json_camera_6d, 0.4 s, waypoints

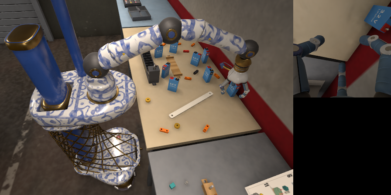R 444 -37 869, 15 63 76, 98 -18 -4, 80, tips 0 -48 147, 41 24 146, -42 24 147. Base. Camera 1607, 3 -66 -75
{"arm": {"position": [0.444, -0.037, 0.869], "rotation": [-0.108, -0.757, 0.644, 0.983, -0.176, -0.042], "gripper": 0.080, "thumb": [0.000, -0.048, 0.147], "index": [0.041, 0.024, 0.146], "middle": [-0.042, 0.024, 0.147]}, "base": [0.000, 0.000, 0.000]}

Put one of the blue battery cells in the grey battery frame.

{"arm": {"position": [0.444, -0.036, 0.870], "rotation": [-0.108, -0.756, 0.645, 0.984, -0.175, -0.041], "gripper": 0.080, "thumb": [0.000, -0.048, 0.147], "index": [0.042, 0.024, 0.146], "middle": [-0.042, 0.024, 0.147]}, "base": [0.052, 0.040, 0.063]}
